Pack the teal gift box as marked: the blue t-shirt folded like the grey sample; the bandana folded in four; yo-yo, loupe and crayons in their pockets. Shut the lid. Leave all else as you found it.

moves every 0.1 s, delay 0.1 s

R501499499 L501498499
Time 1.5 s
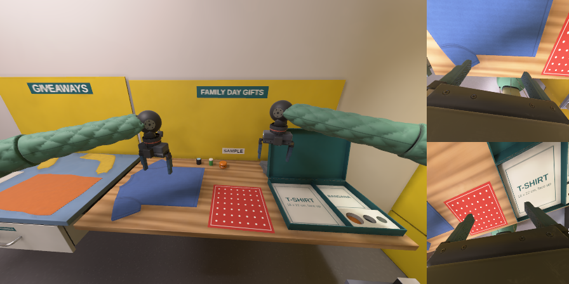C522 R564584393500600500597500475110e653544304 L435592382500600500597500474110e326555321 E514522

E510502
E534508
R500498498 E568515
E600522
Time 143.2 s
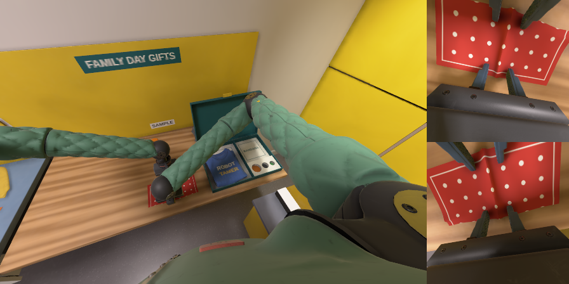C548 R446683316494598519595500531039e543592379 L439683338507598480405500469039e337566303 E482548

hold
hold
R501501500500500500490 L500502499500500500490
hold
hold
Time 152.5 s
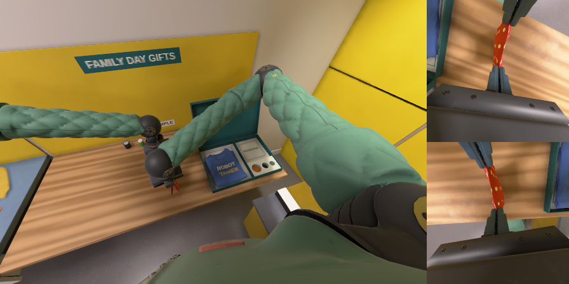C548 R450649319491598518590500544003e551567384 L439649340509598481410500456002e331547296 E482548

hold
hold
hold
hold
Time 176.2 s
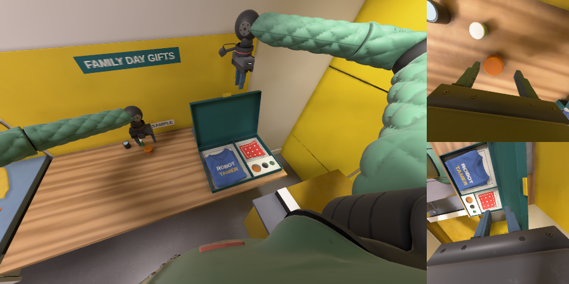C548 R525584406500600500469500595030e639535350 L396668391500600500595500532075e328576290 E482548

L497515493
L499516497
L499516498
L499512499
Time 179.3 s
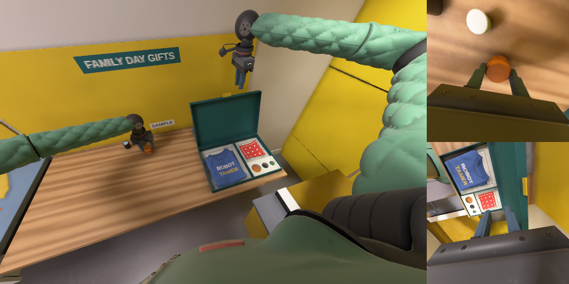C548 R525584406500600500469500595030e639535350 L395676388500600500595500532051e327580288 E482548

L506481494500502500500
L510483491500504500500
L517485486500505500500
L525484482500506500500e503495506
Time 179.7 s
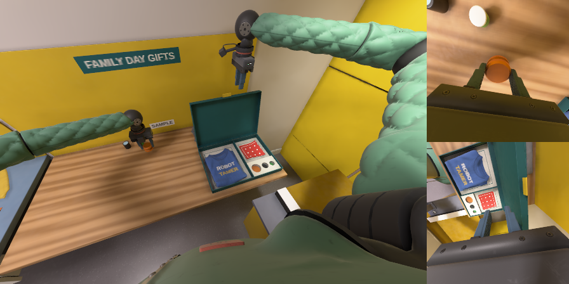C548 R525584406500600500469500595030e639535350 L398668386500600500596500529051e326577287 E482548

L531485479500506500500e504496507
L536486477500506499500e506498509
L540487474500507499500e508500511
L542487473500508500500e510500514
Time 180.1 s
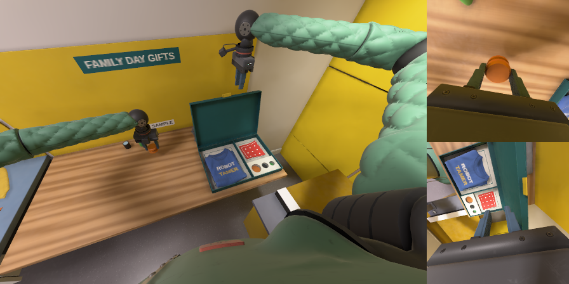C548 R525584406500600500469500595030e639535350 L410663378500600500598500520051e326574288 E482548

L542489474499508500500e512503516
L543491476499507500500e514502519
L544493478500507499500
L542494480500508500500
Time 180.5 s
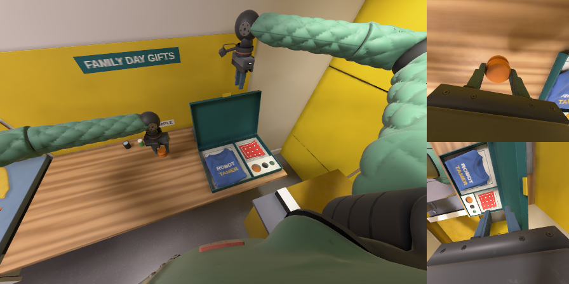C548 R525584406500600500469500595030e639535351 L429658367500600500600500509051e330573294 E482548

L539496482500508500500
L540496485500508500500
L540497487500508499500e525505525
L543498487500508499500e528504527
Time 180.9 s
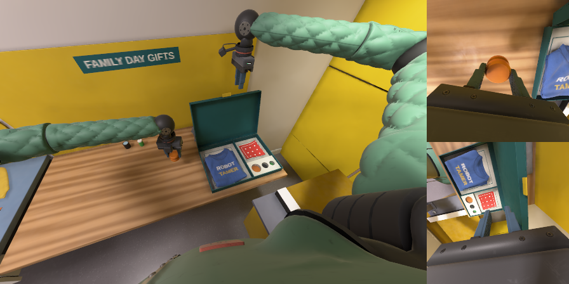C548 R525583406500600500469500595030e639535350 L446657360499600500600501497051e337575302 E482548

L545497487500508500500
L546497488500509500500
L547497489500509500500
L547498490500509499500
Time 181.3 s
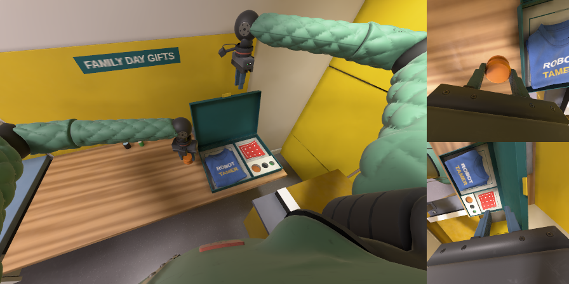C548 R525584406500600500469500595030e639535350 L465656355500600500599500485051e349577313 E482548

L547498491500508499500e539506527
L547498492500508500500e541504527
L546498494500509500500e541505525
L545498495500509499500e540505522
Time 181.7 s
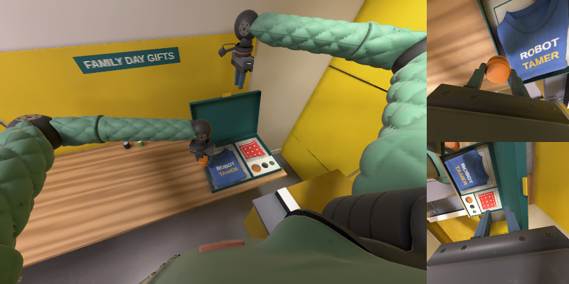C548 R525584406500600500469500595030e638535350 L485656351500600500596500473051e365579324 E482548

L544498495500508499500
L542498497501508500500
L542499498501508500500
L542500499500508500500
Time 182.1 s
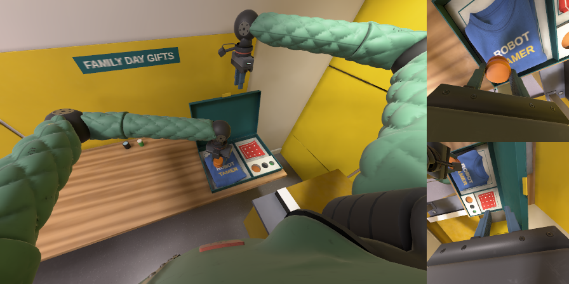C548 R524584406500600500469500595030e638535350 L504656350500600500592500461051e381580333 E482548

L544501500500508499500
L545502501500508499500e547504514
L544502501501508500500
L545503501501508500500
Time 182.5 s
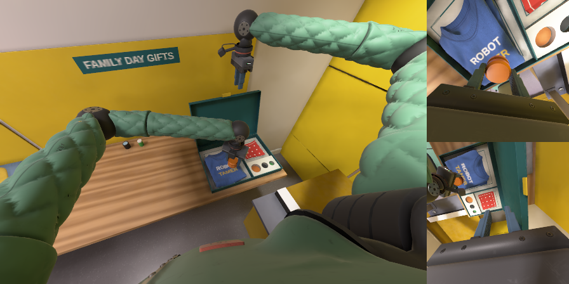C548 R524584406500600500469500595030e637535351 L523657350500600499587500450051e399582339 E482548

L542504501500507499500
L539504502500507499500
L534505502501507499500
L530506502501507500500
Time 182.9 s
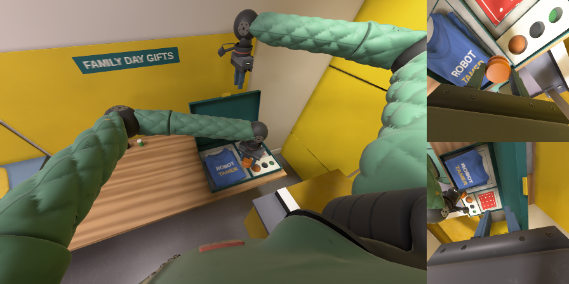C548 R524584406500600500469500595030e637535351 L541659352500600499581500441051e417584342 E482548

L524506502500506500500e530503502
L519506502500504500500
L512508502
L508510501501501499500
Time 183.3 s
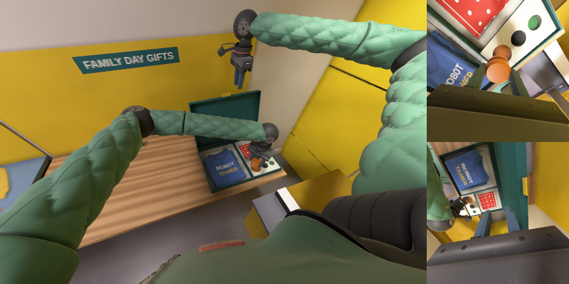C548 R524583406500600500469500595030e637535351 L552662353500600499575500434051e428585343 E482548

L505510501
L503508500
L501504499500500500500
hold
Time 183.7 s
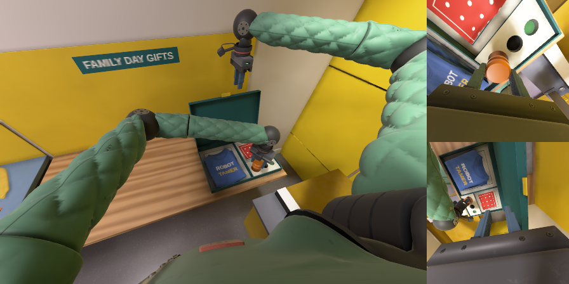C548 R524583406500600500469500595030e637535351 L555667354500600500575500433051e431588343 E482548

hold
hold
L500501499
L500503500
L499506499
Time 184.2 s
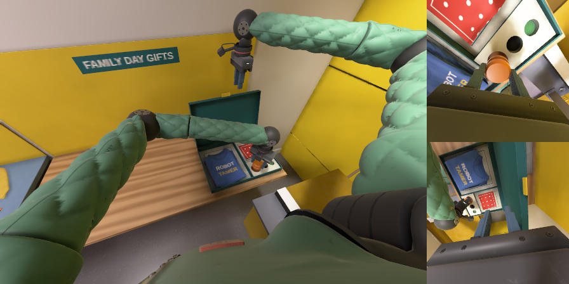C548 R524583406500600500469500595030e637535351 L555668354500600500575500433051e431588343 E482548

L499507499
L499507499
L500505499
L500505498
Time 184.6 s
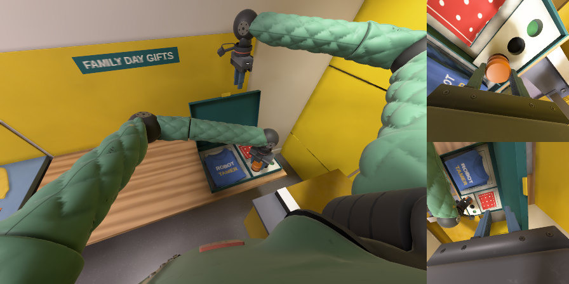C548 R524583406500600500469500595030e637535351 L555672354500600500575500433051e432590342 E482548

L500506498
L499506498
L499505499
L499504499
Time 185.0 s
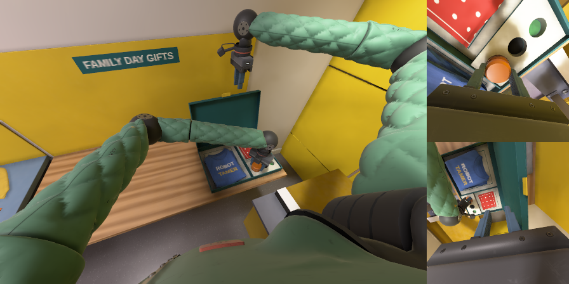C548 R524583406500600500469500595030e637535351 L555675354500600500575500433051e432592341 E482548

L500503499
L500502499
hold
L499499499
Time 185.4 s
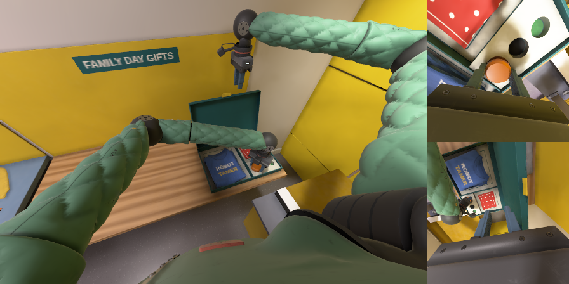C548 R524583406500600500469500595030e637535351 L555677354500600500575500433051e432594341 E482548

hold
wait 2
L500499499500500500510
L500499499500500500508
hold
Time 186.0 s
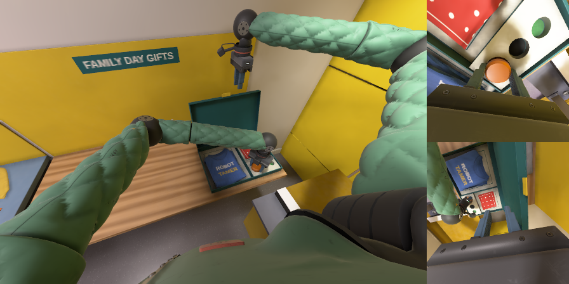C548 R524583406500600500469500595030e637535351 L555677354500600500575500433060e432594341 E482548

hold
hold
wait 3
L499493498
L499488498
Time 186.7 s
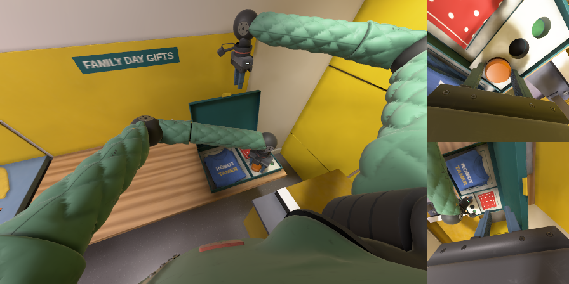C548 R524583406500600500469500595030e637535351 L555677354500600500575500433059e432594341 E482548

L499483499e503490503
L499480499e502489503
L497477498500499500500
L493476497500497500500
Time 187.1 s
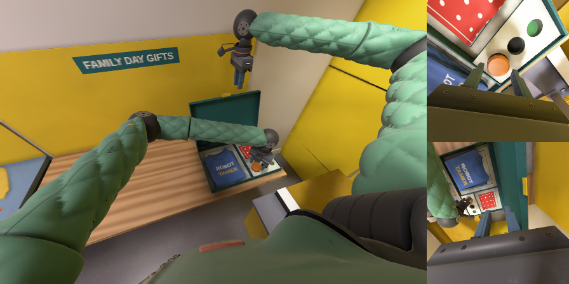C548 R524584406500600500469500595030e637535351 L555670354500600500575500434059e432590342 E482548

L489476497500496500500
L485478496500496500500
L480483495500496500500
L475487495500495500500
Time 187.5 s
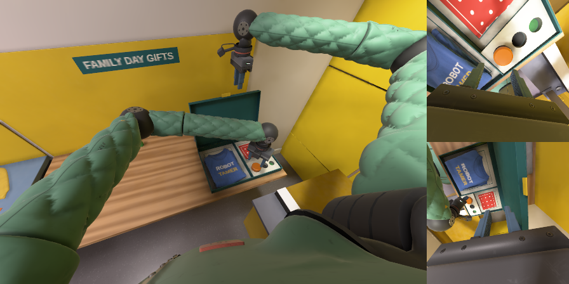C548 R524584406500600500469500595030e637535351 L550661353500600500578500438059e426586343 E482548

L468490495500494501500e473496498
L462491494500493501500e466496496
L458492494500493500500e461497494
L453492495500493500500e457496492
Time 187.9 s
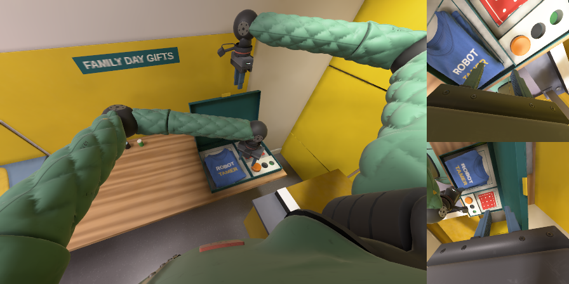C548 R524584406500600500469500595030e637535351 L536657351500600500584500445059e414583342 E482548

L451493496500492500500e456496490
L450494496499492500500
L450496497499493500500
L451497498500493500500
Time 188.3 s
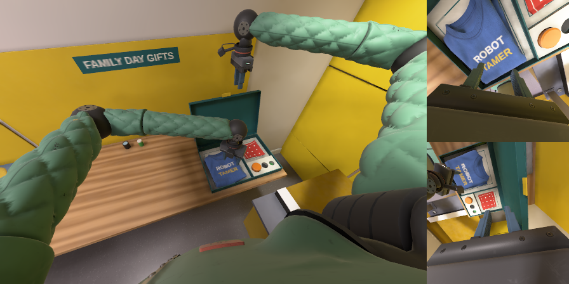C548 R524583406500600500469500595030e637535351 L515655350500600500589500455059e394580338 E482548

L454498499500492501500
L455499501500492501500e462497483
L455499503500492500500e462496481
L453499505500492500500e462497479
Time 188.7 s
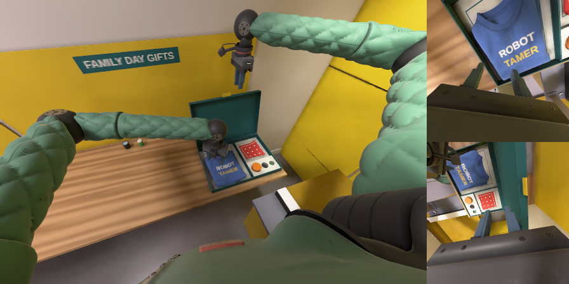C548 R524584406500600500469500595030e638535351 L496654351500600500594500466059e375579330 E482548

L452499506500491500500e464497478
L452499507500491500500
L452498509500491500500
L452498510500491501500
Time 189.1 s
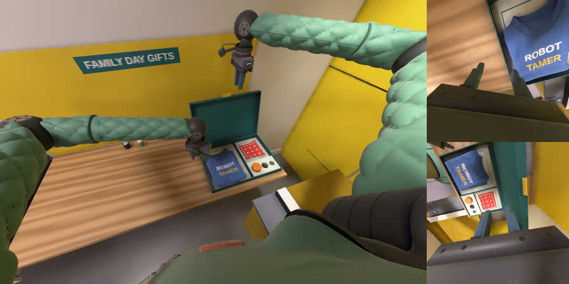C548 R525584406500600500469500595030e638535351 L476655354501600500598500478059e358577320 E482548

L451499510500492501500
L452499511500492500500e472495476
L451499512500491500500e472495475
L452498512500492500500e476494477
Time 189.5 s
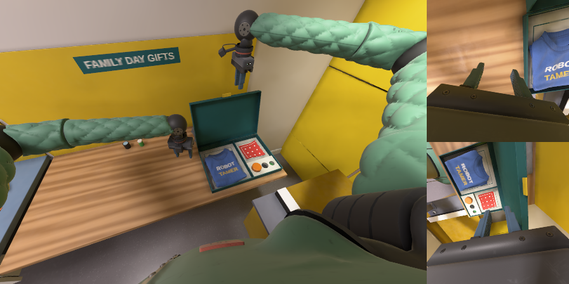C548 R525584406500600500469500595030e639535351 L455655359500600500600500491059e344575309 E482548

L452499511500492500500
L452498512500492500500
L451499512501493501500
L449500513501493501500
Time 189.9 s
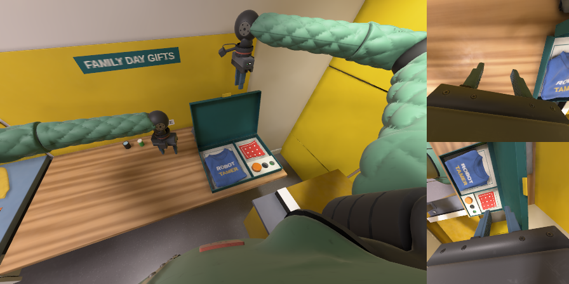C548 R525584406500600500469500595030e639535351 L435655365500600500600500502059e333573298 E482548

L448501514501493500500e483497478
L447501514501494500500e485495480
L445501515502494501500
L445502516502493501500
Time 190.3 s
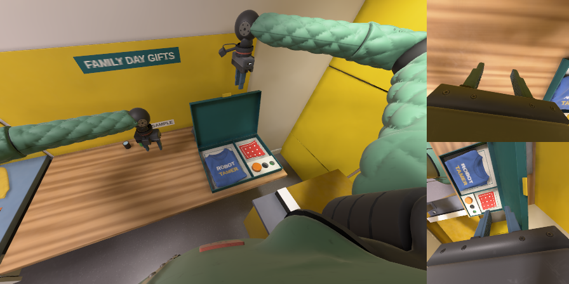C548 R525584406500600500469500595030e639535350 L413655372500600501599500512059e325571287 E482548

L445502517501493500500
L447503516501494500500e493501488
L449504516501494501500e495501491
L451504516502494501500e497502494
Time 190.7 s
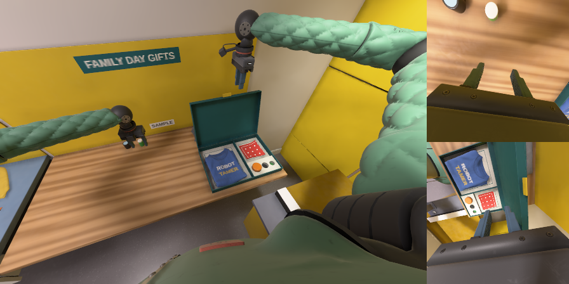C548 R525584406500600500469500595030e639535351 L390657379499600503598500521059e319570278 E482548

L457504515502495500500e500504499
L462505515501495500500e501503501
L466505514501496500500
L473505513501497501500
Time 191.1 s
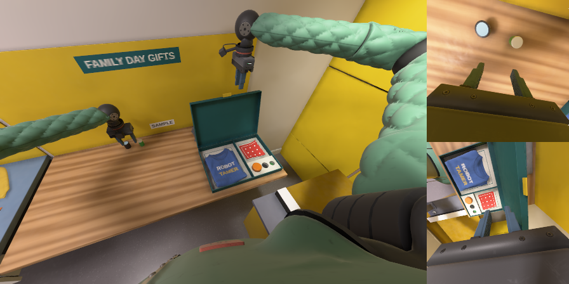C548 R525584406500600500469500595030e639535351 L372660387499600504596500529059e317570275 E482548

L477506512501498501500
L482507512
L483508512
L485509512
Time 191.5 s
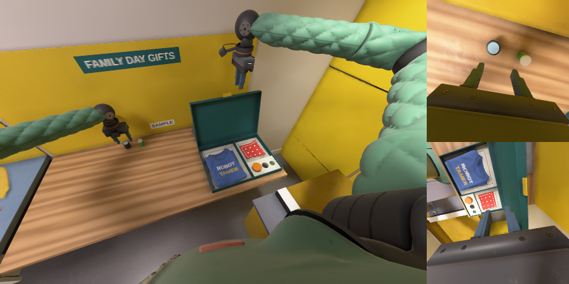C548 R525584406500600500469500595030e640535350 L363663392498600505595500531059e318572275 E482548

L487510510
L490510508
L492507506
L495504503
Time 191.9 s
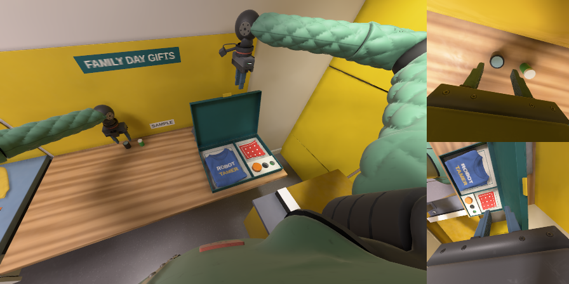C548 R525584406500600500469500595030e640535350 L358668397498600505595500531059e320574278 E482548

L497501501
hold
hold
hold
hold
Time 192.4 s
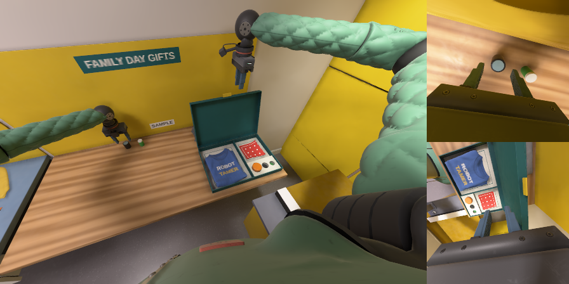C548 R525584406500600500469500595030e640535350 L357669398498600505595500531059e321575279 E482548

hold
L500499499
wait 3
L500501499
L500505499500500500496e507505511
L500509499e507505510
L500511500500500500494
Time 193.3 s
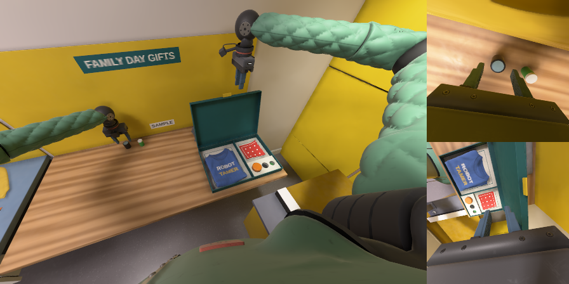C548 R525584406500600500469500595030e640535350 L357670398498600505595500531059e321576279 E482548

L500513499
L500514499
L500511498
L500507498
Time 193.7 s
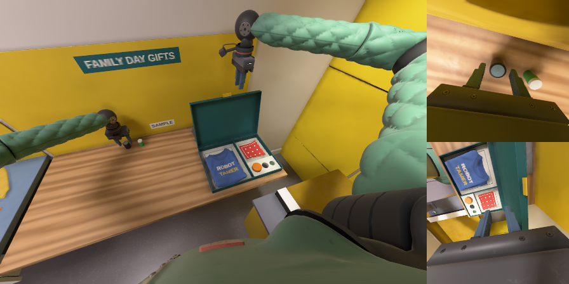C548 R525584406500600500469500595030e640535350 L357676398498600505595500531053e322578280 E482548

L499502499
L499499499500500500497
hold
hold
